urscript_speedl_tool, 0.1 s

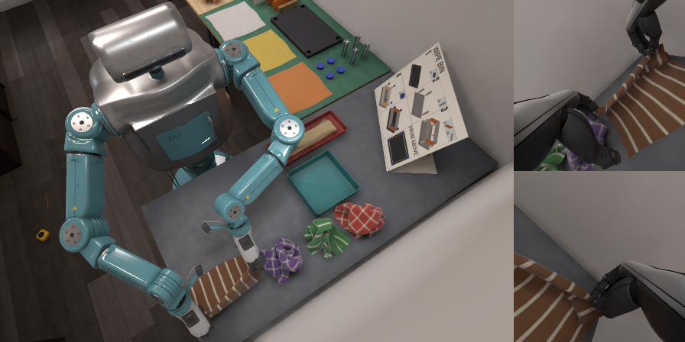R -200 949 -34, 0 100 0, 52 0 -85, 0, tips 16 45 122, 22 56 125, 4 54 123. L -70 931 152, 0 100 0, -52 0 85, 71, tips 15 -4 125, 22 -92 125, 3 -89 125. Base. Camera 1781, -4 90 44, 100 5 0

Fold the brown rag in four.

speedl(in_tool([0.000, 0.000, 0.000, 0.00, 0.00, 0.00]), a=5) # right
rq_move(255) # right
set_thumb([0.000, 0.000, 0.000]) # right
set_index([0.000, 0.000, 0.000]) # right
set_middle([0.000, 0.000, 0.000]) # right
speedl(in_tool([0.000, 0.000, 0.000, 0.00, 0.00, 0.00]), a=5) # left
rq_move(71) # left
set_thumb([0.000, 0.000, 0.000]) # left
set_index([0.000, 0.012, 0.001]) # left
set_middle([0.000, 0.000, 0.000]) # left
set_base([0.000, 0.000, 0.00])
